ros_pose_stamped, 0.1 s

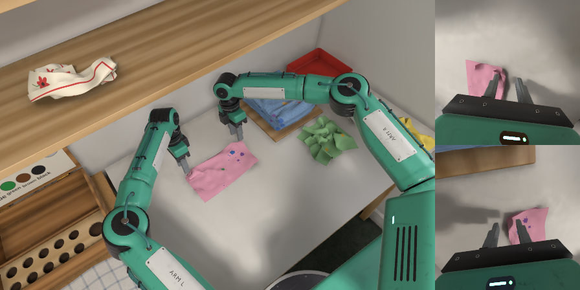R 704 -94 45, -26 0 -97, -96 -4 26, 38. L 696 138 44, -26 -1 -97, 96 5 -26, 38. Base. Camera 134 279 938, 52 -26 -81, -53 -84 -7
right_pose: {position: {x: 0.7038, y: -0.0939, z: 0.0450}, orientation: {x: 0.714, y: -0.687, z: -0.094, w: 0.093}}
right_gripper: {position: 0.0377}
left_pose: {position: {x: 0.6955, y: 0.1375, z: 0.0443}, orientation: {x: -0.685, y: -0.717, z: 0.093, w: 0.093}}
left_gripper: {position: 0.0378}
base: {forward: 0.0000, left: 0.0000, turn_left: 0.000}

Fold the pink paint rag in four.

right_pose: {position: {x: 0.6997, y: -0.0948, z: 0.0696}, orientation: {x: 0.700, y: -0.703, z: -0.093, w: 0.083}}
left_pose: {position: {x: 0.6952, y: 0.1384, z: 0.0697}, orientation: {x: -0.698, y: -0.704, z: 0.095, w: 0.087}}
base: {forward: 0.0000, left: 0.0001, turn_left: 0.000}
